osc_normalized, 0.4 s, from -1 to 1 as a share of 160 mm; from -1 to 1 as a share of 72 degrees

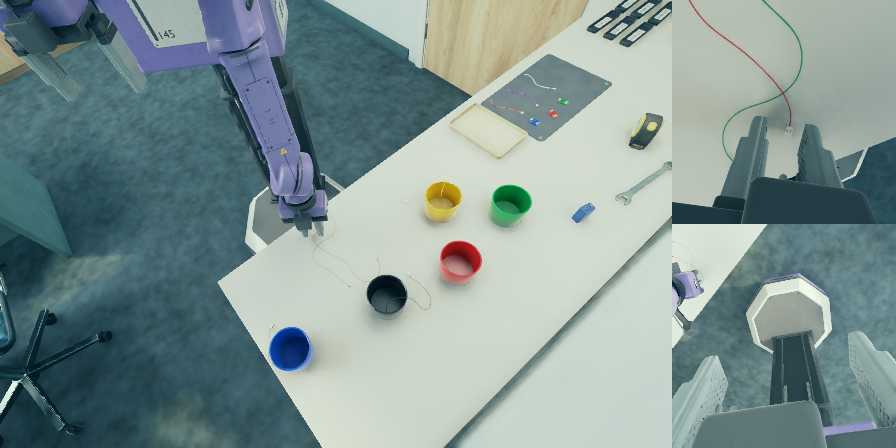R 411 -32 448, 0 0 -100, 0 -100 0, 94. L 434 191 33, 0 0 -100, -2 -100 0, 26. Camera 837 333 735, -50 -11 -86, 1 99 -13

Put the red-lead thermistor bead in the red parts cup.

[0.000, 0.000, 0.000, 0.000, 0.000, 0.000, -1.00, -0.011, -0.007, -0.024, 0.000, 0.000, 0.007, 0.45]
